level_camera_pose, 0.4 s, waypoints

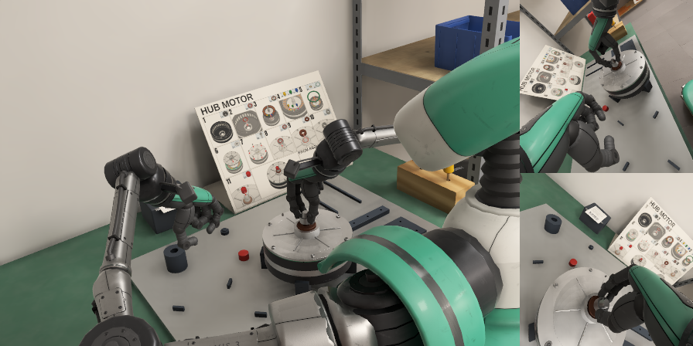R 40 591 926, 0 100 0, -55 0 84, 18, tips 15 29 125, 24 61 126, 6 62 125, -10 43 56, -22 42 51. L -159 551 802, 1 100 0, -62 0 -79, 16, tips 17 -25 106, 17 -69 108, 6 -44 74, -10 -40 66, -21 -39 60. Base. Camera 742, -4 46 88, 100 9 0
R510648482500600500445500584018t500500500i500500500m500500500r500500500l500500500 L460638451501600500438500421016t500500500i500500500m500500500r500500500l500500500 B500500500

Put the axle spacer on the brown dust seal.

R510650482500600500445500584003t501513496i499494498m500495498r500499500
